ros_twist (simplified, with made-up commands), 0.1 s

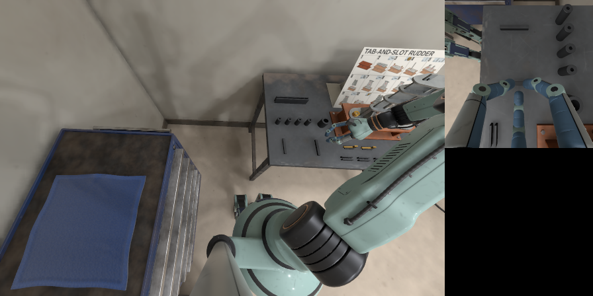R 364 -286 857, 0 50 -86, 87 -43 -25, 16, tips 0 -16 147, 14 8 146, -14 8 147. Base. Camera 29 215 1500, 37 2 -93, 5 -100 0

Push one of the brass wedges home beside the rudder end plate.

twist: {linear: {x: 0.000, y: 0.000, z: 0.000}, angular: {x: 0.00, y: 0.00, z: 0.00}}
gripper: {position: 0.017}
thumb: {thumb_x: 0.000, thumb_y: 0.000, thumb_z: 0.000}
index: {index_x: 0.000, index_y: 0.000, index_z: 0.000}
middle: {middle_x: 0.000, middle_y: 0.000, middle_z: 0.000}
cmd_vel: {linear: {x: 0.003, y: -0.140}, angular: {z: 0.00}}
